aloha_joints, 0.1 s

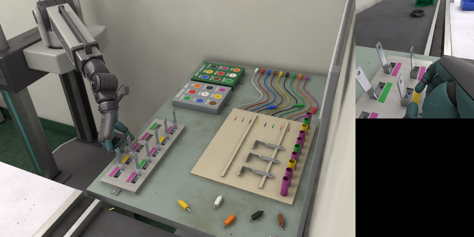R joints 33 77 40 -22 -36 88, 597 -380 839, 60 5 -80, -7 -99 -12, 4, tips 17 31 104, 18 65 105, 6 36 86, -9 31 78, -18 32 70. Torso joints 618. Base. Camera 1146 -1010 1517, -40 71 -57, 89 44 -7
[0.581, 1.349, 0.040, -0.390, -0.633, 1.541, 0.05, 0.017, 0.031, 0.104, 0.018, 0.065, 0.105, 0.006, 0.036, 0.086, -0.009, 0.031, 0.078, -0.018, 0.032, 0.070, 0.618, 0.000, 0.000, 0.000]

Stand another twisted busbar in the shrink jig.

[0.577, 1.419, 0.034, -0.365, -0.703, 1.504, 0.05, 0.018, 0.031, 0.104, 0.018, 0.065, 0.105, 0.006, 0.036, 0.087, -0.009, 0.031, 0.078, -0.017, 0.032, 0.070, 0.619, 0.000, 0.000, 0.000]
